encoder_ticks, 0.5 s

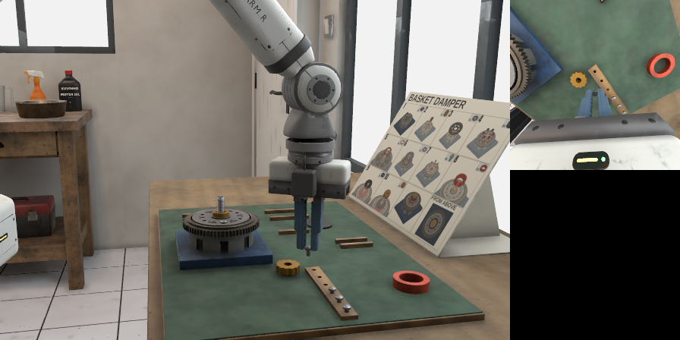R joints -13 43 96 0 40 -57, 616 130 897, 1 0 -100, 94 -34 1, 10. Torso joints 539. Base. Camera 522 -593 1155, 2 98 -21, 100 -2 0
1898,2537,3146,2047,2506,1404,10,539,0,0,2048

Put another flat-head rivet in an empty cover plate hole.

1777,2449,3245,2049,2500,1522,0,539,0,0,2048
